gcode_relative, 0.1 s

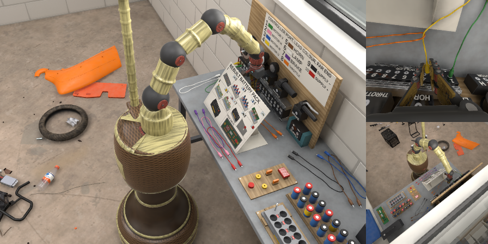R 683 139 95, 16 1 -99, -14 99 -1, 12. Base. Camera -317 -1193 1483, 26 64 -72, 93 -37 1

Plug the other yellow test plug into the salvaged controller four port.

G91 G1 X1.2 Y-1.0 Z-6.1 A-0.2 B-0.3 C-1.0 S6.6
